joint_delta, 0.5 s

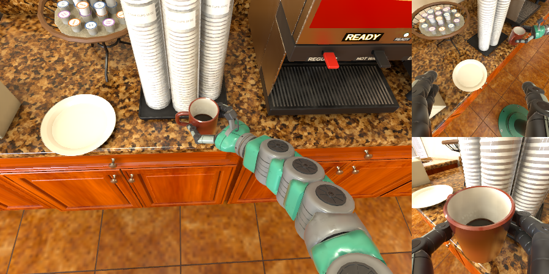R joints -29 10 29 22 34 13 -20, 717 85 121, 36 86 -36, 92 -39 0, 70, tips 0 -43 145, 12 44 146, -12 43 147. L joints 34 -3 17 21 1 27 33, 417 446 376, 65 -23 -72, -35 -94 -1, 126, tips 0 75 145, 12 -74 147, -12 -74 147. Camera 345 -68 731, 46 18 -87, 42 -91 4

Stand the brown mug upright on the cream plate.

R385500511504531479475485t500529494i500475496m500475496
